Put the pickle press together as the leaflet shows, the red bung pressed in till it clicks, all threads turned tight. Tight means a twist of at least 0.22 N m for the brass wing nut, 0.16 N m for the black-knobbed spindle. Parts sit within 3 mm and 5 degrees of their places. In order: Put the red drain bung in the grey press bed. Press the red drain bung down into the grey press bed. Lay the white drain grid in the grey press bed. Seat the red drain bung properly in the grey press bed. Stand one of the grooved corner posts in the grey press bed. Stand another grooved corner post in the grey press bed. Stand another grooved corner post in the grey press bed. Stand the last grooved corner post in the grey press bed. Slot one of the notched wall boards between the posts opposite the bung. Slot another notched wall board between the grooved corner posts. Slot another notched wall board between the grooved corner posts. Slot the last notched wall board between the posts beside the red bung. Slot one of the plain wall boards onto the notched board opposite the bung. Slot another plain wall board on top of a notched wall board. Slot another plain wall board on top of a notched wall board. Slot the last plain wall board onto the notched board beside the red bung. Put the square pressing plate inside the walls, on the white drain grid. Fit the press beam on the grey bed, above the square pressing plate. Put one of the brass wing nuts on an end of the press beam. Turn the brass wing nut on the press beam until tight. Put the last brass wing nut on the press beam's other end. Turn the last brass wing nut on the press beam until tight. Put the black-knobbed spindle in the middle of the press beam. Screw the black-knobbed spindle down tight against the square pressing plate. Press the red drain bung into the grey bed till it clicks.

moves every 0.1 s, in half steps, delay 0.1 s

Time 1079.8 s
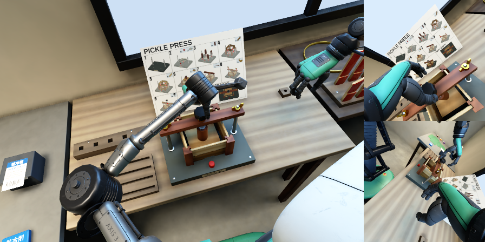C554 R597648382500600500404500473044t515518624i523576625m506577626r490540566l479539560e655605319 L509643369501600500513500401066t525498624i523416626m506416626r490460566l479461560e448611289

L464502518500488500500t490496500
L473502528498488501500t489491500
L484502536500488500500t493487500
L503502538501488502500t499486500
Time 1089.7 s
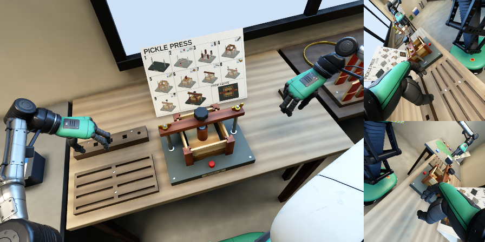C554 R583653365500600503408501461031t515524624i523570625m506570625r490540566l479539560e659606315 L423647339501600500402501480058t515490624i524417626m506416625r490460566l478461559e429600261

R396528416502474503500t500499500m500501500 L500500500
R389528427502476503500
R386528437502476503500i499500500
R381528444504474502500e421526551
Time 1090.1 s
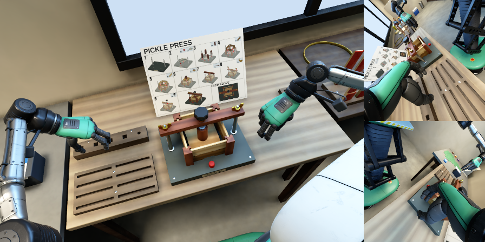C554 R561659349498600505416501446033t515523624i524571625m506571625r490540566l479539560e654610320 L423647339501600500402500480058t515490624i524417626m506416625r490460566l478461559e429600261

R377526453505472504500e409522551
R375526462503474505500e398522549
R373528465503474505500e389524540
R375530469503474505500e381524531
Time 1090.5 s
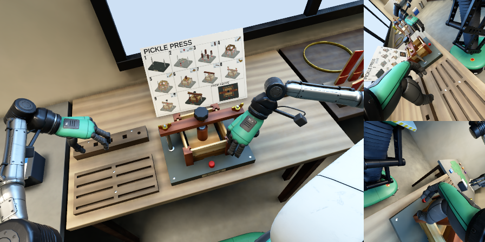C554 R536665339495600506428500431033t515523624i523571625m506571625r490540566l479539560e635615330 L423647339500600500402500480058t515490624i524417626m506416625r490460566l478461559e429599261

R382534472505476504500e383522520
R411554477503482505500e409528505
R442568486502488503500e439532496
R474562495
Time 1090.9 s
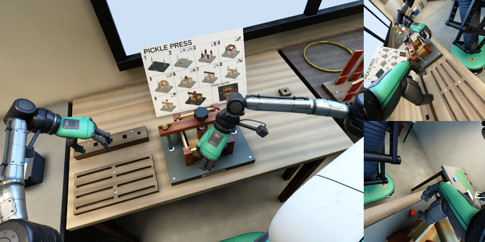C554 R514674334492599507439500420033t515523624i523571625m506571625r490540567l479539560e612620334 L423647339501600500402501480058t515490624i524417626m506416625r490460566l478461559e429600261

R493548497501498502500
R501522502
hold
hold
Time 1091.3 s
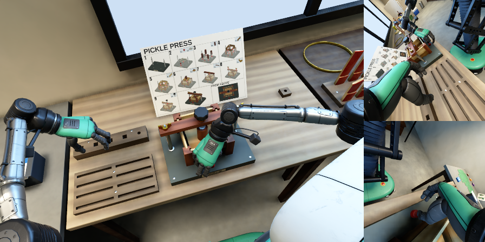C554 R512682334491599507441500419033t515523624i523571625m506571625r490540567l479539560e608625333 L423647339501600500402500480058t515490624i524417626m506416625r490460566l478461559e429600261

hold
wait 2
R502508499
R502518496
R502522496
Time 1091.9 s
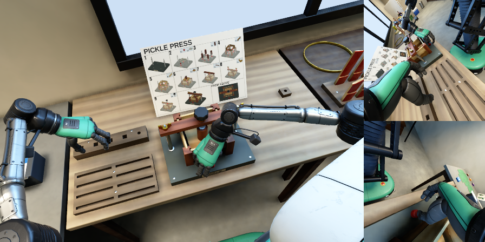C554 R512683334491599507441500419033t515523624i523571625m506571625r490540567l479539560e608625333 L423647339501600500402501480058t515490624i524417626m506416625r490460566l478461559e429600261

R502520499
R503526501
R501532502
R501540502
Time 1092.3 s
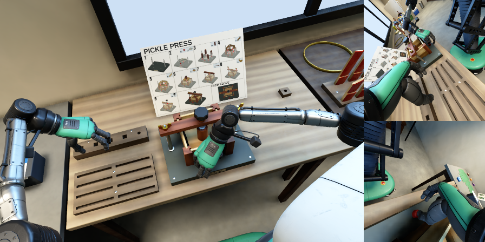C554 R512684333490599509441501420033t514523624i523571625m506571625r490540567l479539560e608626332 L423647338500600500402500480058t515490624i524417626m506416625r490460566l478461559e429600261

R501544502
R501546502t501500502
hold
R501544502
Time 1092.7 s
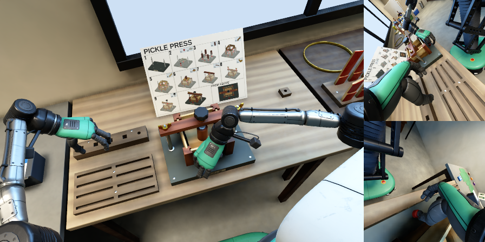C554 R512685333491599510440503420034t514522623i523571625m506571625r490540567l479539560e608626332 L424647338500600500402500480058t515490624i524417626m506416625r490460566l478461559e429600261

Rt501501502
hold
hold
hold
R502532503494500501500
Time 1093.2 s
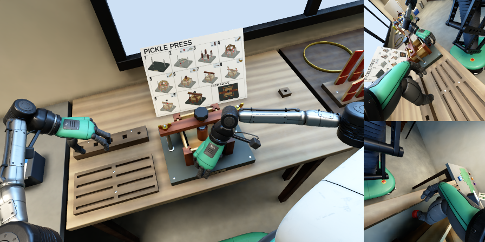C554 R512684333492599511440504420034t515522624i523571625m506571625r490540567l479539560e607625333 L424647338500600500402500480058t515490624i524417626m506416625r490460566l478461559e429600261

R499516503496500500500
R499492503498500501500t502502501e504492502
R501468502t502501501e509482506
R519438505497504502500t501500500
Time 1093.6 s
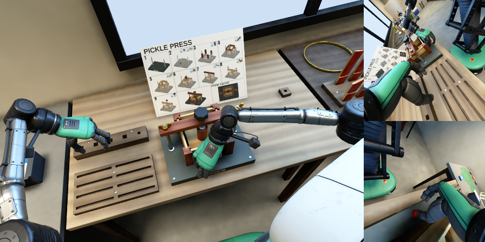C554 R512683333493599512440505420032t515524625i523571625m506571625r490540567l479539560e608624333 L423647339501600500402501480058t515490624i524417626m506416625r490460566l478461559e429600261

R546424509496510500500t500499499
R583432520497518499500t499499499
R612452530496522498500
R627468535493526497500e621474472
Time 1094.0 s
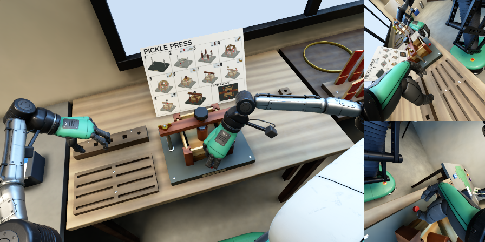C554 R524669336494599511433504426033t515523625i523571625m506571625r490540567l479539560e618619334 L423647338501600500402501480058t515490624i524417626m506416625r490460566l478461559e429600261

R630472535493526497500e618470463
R629472538493526497500e610470453
R628472543493526497500
R622470554493526497500
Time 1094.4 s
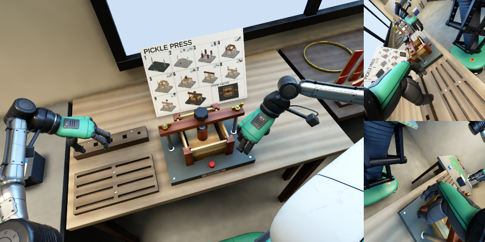C554 R550663343496600508421502439033t515523625i523571625m506571625r490540567l479539560e643613327 L423647339501600500402501480058t515490624i524417626m506416625r490460566l478461559e429600261

R617470564495526496500
R610468576495526496500
R604468584493524497500
R596468591493524497500e514480489
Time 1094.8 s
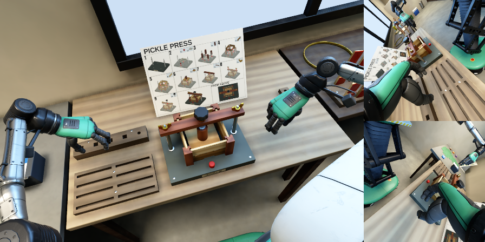C554 R574657357499600504411501455033t515523625i523571625m506571625r490540567l479539560e657609317 L423647339501600500402501480058t515490624i524417626m506416625r490460566l478461559e429600261

R591468594494522499500e503480501
R578470588496518498500
R562476577497514499500
R543482558499512498500
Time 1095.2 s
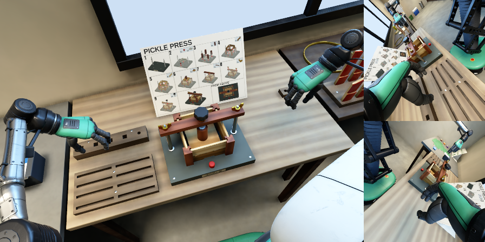C554 R592650375500600500405500468033t515523625i523571625m506571625r490540567l479539560e658605316 L423647339501600500402501480058t515490624i524417626m506416625r490460566l478461559e429600261

R527488540499508498500
R513492518
hold
R500500500
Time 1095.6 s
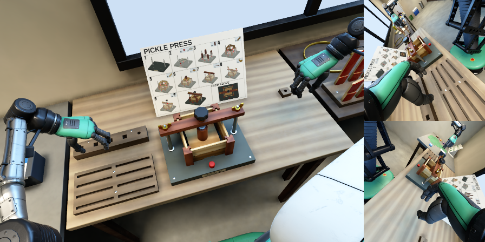C554 R597648383500600499404500473033t515523625i523571625m506571625r490540567l479539560e655605319 L423647339501600500402501480058t515490624i524417626m506416625r490460566l478461559e429600261

hold
hold
hold
hold
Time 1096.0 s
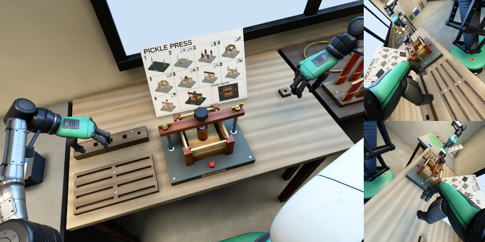C554 R597648383500600500404500473033t515523625i523571625m506571625r490540567l479539560e655605319 L423647339501600500402501480058t515490624i524417626m506416625r490460566l478461559e429600261

hold
hold
hold
hold
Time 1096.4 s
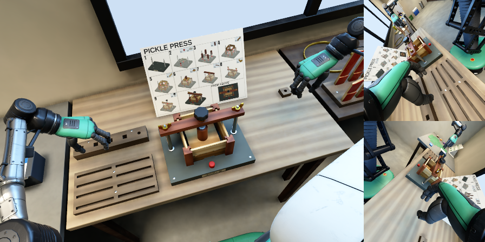C554 R597648383500600500404500473033t515523625i523571625m506571625r490540567l479539560e655605319 L423647339501600500402501480058t515490624i524417626m506416625r490460566l478461559e429600261

done
